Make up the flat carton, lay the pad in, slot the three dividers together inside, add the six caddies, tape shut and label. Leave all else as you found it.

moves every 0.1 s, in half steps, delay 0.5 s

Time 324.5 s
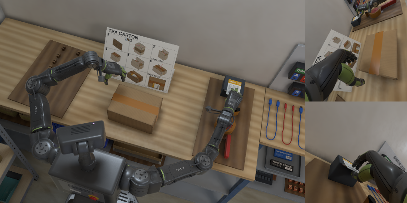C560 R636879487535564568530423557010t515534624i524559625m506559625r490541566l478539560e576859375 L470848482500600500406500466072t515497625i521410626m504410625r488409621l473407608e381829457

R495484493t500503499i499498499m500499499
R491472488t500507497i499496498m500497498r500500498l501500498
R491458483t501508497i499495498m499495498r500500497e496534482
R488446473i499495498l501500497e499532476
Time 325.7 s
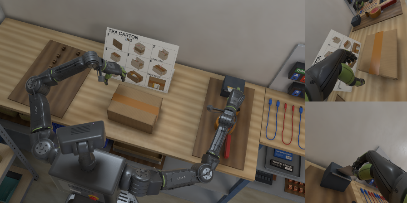C560 R633864479535565568530424557000t515540624i524552625m506553625r490540562l479539556e577865365 L470848482500600500406500466072t515497625i521410626m504410625r488409621l473407608e381830457

R379496486497458500500
R377496485497458500500
R379494486497460500500r499501499l500501499
R379494486497460500500
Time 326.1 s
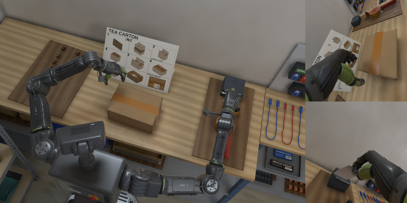C560 R616850467525567570521426564000t515540624i524552625m506553625r490540559l479539553e581858350 L470848482500600500406500466072t515497625i521410626m504410625r488409621l473407608e381830457

R379494486497458500500
R380492487497458500500
R379494489497458500500
R379494489497458500500
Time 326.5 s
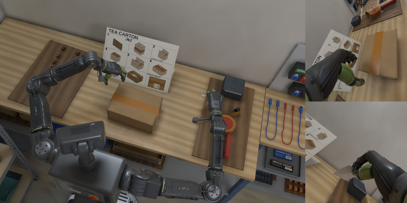C560 R590849464504569572500428569000t515540624i524552625m506553625r490541557l479540552e581854341 L470848482500600500406500466072t515497625i521410626m504410625r488409621l473407608e381830457

R379492489497458500500
R379492489497460500500
R380494487497460500500
R380494487497460500500
